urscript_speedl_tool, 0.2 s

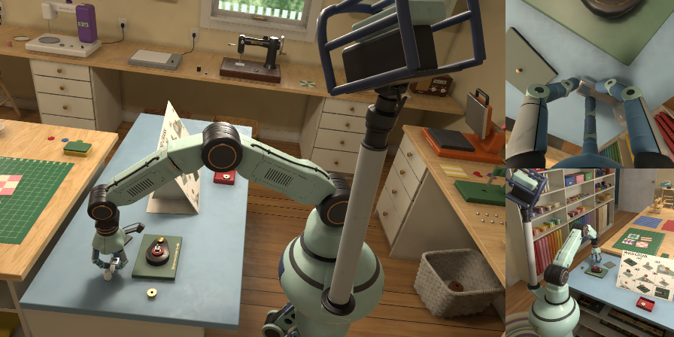R -310 925 811, 1 100 9, 0 9 -100, 25, tips 0 -26 146, 15 10 146, -15 10 146. Base. Camera 958, 7 55 83, 99 -12 0

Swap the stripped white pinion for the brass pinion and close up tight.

speedl(in_tool([0.009, -0.017, -0.158, 0.00, 0.00, 0.00]), a=5)
rq_move(237)
set_thumb([0.000, 0.000, 0.000])
set_index([0.000, 0.000, 0.000])
set_middle([0.000, 0.000, 0.000])
set_base([0.000, 0.000, 0.00])
